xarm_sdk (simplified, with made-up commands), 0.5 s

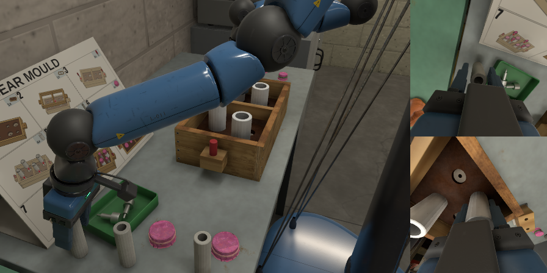R 392 -79 90, 0 0 -100, 87 -50 0, 47. L 508 559 66, 24 3 -97, 13 -99 0, 46. Base. Camera 128 869 555, 30 -77 -55, -93 -37 0
right.set_servo_cartesian([392.1, -78.9, 90.2, 180.0, -0.1, 60.2])
right.set_gripper_position(428)
left.set_servo_cartesian([508.1, 558.9, 66.5, 179.9, -14.2, 7.6])
left.set_gripper_position(420)
base.move(0.0, 0.0, 0.0)

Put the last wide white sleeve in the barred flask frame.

right.set_servo_cartesian([391.3, -79.0, 89.0, 180.0, -0.1, 60.5])
right.set_gripper_position(536)
left.set_servo_cartesian([508.4, 559.1, 67.1, 179.8, -13.8, 7.7])
left.set_gripper_position(248)
